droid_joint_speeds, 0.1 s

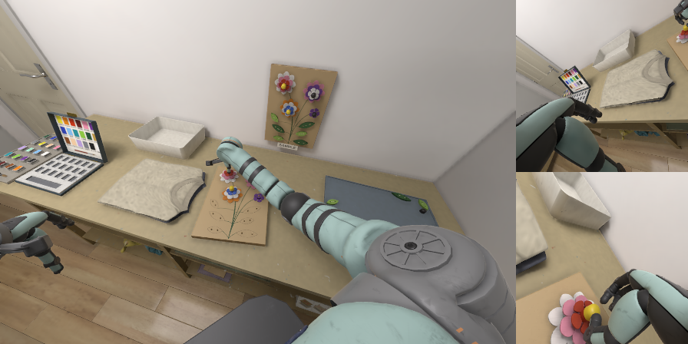R joints 49 18 -13 66 29 -89 67, 652 -229 70, 1 0 -100, 93 -36 1, 10, tips 15 23 90, 15 55 92, 5 37 62. L joints 42 47 -16 137 106 -149 116, 419 207 253, 0 0 -100, -100 0 0, 81, tips 13 10 103, 18 -89 104, 3 -90 105. Torso joints 276. Base. Head -30 40. Camera 115 -42 606, 60 -38 -70, -50 -87 5

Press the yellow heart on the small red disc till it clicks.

[0.01, 0.01, 0.01, 0.04, 0.02, -0.06, 0.01, 0.93, 0.000, 0.000, 0.000, 0.005, -0.024, 0.001, 0.000, 0.000, 0.000, 0.05, 0.05, -0.01, 0.01, 0.06, 0.01, 0.04, 0.00, 0.000, 0.000, 0.000, 0.000, 0.000, 0.000, 0.000, 0.000, 0.000, -0.012, 0.000, 0.000, 0.00, 0.00, 0.00]
